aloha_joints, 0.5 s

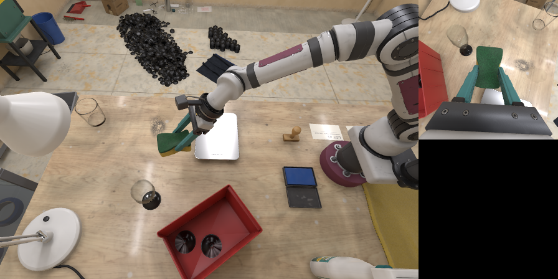R joints 3 40 83 18 28 135, 606 12 176, 57 15 -81, 25 -97 0, 44. Camera 523 299 680, -2 -50 -87, -100 -2 3
[0.051, 0.702, 1.445, 0.323, 0.486, 2.357, 0.55]

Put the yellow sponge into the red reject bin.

[-0.168, 0.592, 1.574, 0.220, 0.455, 2.529, 0.52]
